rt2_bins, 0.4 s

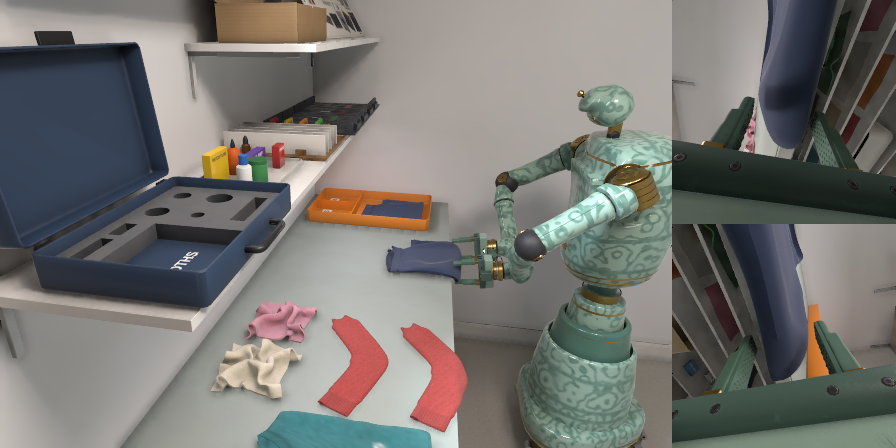R 516 -93 809, 99 1 -15, 15 -1 99, 64. L 511 97 807, 99 1 -15, -15 1 -99, 63. Base. Camera 612 1639 1606, 20 -90 -38, -98 -22 0

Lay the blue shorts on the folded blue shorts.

0 128 128 128 128 128 128 138 128 128 128 128 128 128 136 128 128 128
